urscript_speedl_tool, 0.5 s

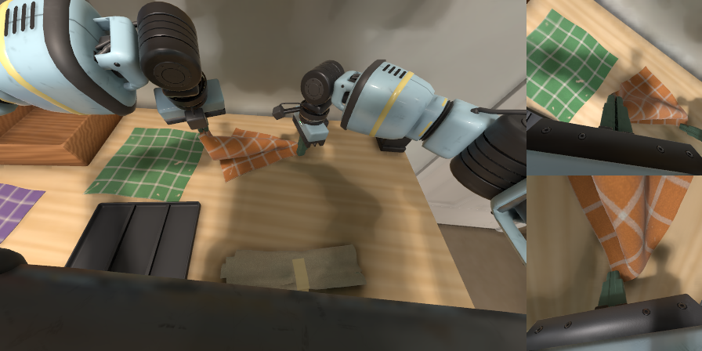R 113 417 382, -5 100 -1, -24 0 97, 0. L -143 292 346, -13 91 40, 95 0 30, 2. Base. Head 5 55. Camera 431, 0 82 57, 100 0 0

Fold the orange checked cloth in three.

speedl(in_tool([0.000, 0.000, 0.000, 0.00, 0.00, 0.00]), a=5) # right
rq_move(255) # right
speedl(in_tool([-0.111, -0.014, 0.010, 0.13, -0.29, -0.37]), a=5) # left
rq_move(255) # left
set_base([0.000, 0.000, 0.000])
set_head([0.00, 0.00])
